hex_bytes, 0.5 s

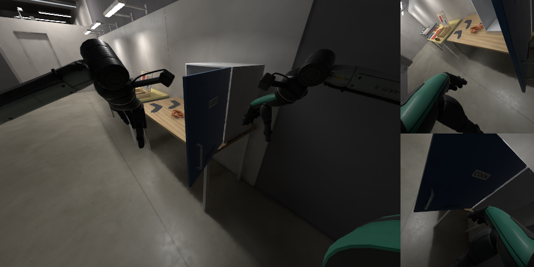R 190 214 398, 0 100 0, -31 0 95, 96, tips 15 -12 123, 21 106 124, 4 106 125, -13 107 122, -28 104 102. L -179 211 357, 0 100 0, 32 0 -95, 96, tips 15 12 123, 21 -106 124, 4 -106 125, -13 -107 122, -28 -104 102. Base. Head -18 28. Camera 1428, 0 50 86, 100 -1 0

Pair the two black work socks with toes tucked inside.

8008008008008008000008008008008008008008008008008008008008008008007FC801800800800800000800800800800800800800800800800800800800800800866EB767E800800
